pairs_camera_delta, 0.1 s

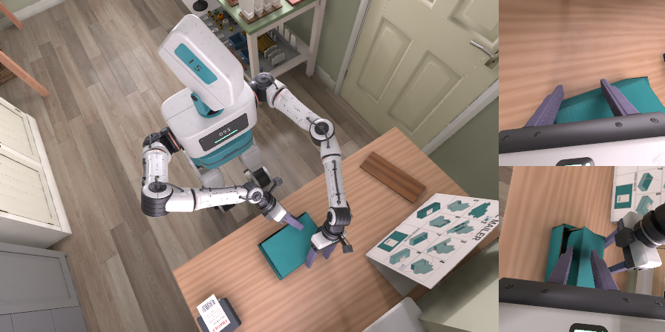R 182 220 1034, 67 51 54, 39 38 -84, 38. L 263 364 1040, -12 77 63, -87 23 -44, 80. Base. Camera 1954, -9 -40 -91

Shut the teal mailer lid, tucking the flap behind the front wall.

R: position x=-1 y=+3 z=+11 rotation rx=-2.7 ry=+0.9 rz=-0.7 grip=+24 | L: position x=-1 y=-1 z=+1 rotation rx=+0.1 ry=+0.1 rz=+0.5
